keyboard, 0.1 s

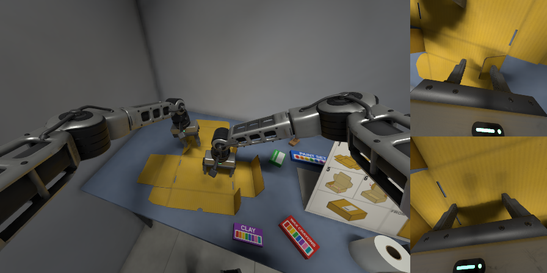R 55 527 312, 0 100 0, -99 0 13, 100. L -61 480 436, 25 97 -2, -96 25 10, 55. Base. Head -4 45. Camera 542, 0 70 71, 100 0 0

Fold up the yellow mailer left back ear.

L> a10 r11 j2 z10
